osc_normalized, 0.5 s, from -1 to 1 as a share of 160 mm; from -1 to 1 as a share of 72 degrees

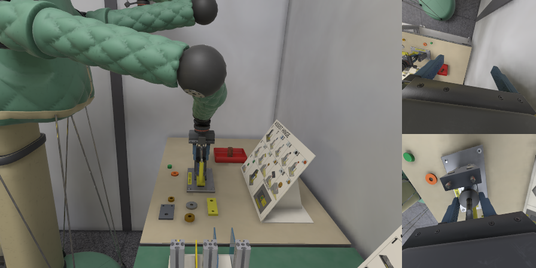R 623 82 116, 0 0 -100, 100 1 0, 45. L 301 578 640, 0 0 -100, 0 100 0, 110. Base. Camera 586 -992 602, 3 94 -33, 100 -2 3

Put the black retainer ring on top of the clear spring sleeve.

[0.000, 0.000, -0.004, 0.000, 0.000, 0.000, -0.05, 0.000, 0.000, 0.000, 0.000, 0.000, 0.000, -1.00, 0.000, 0.000, 0.000]
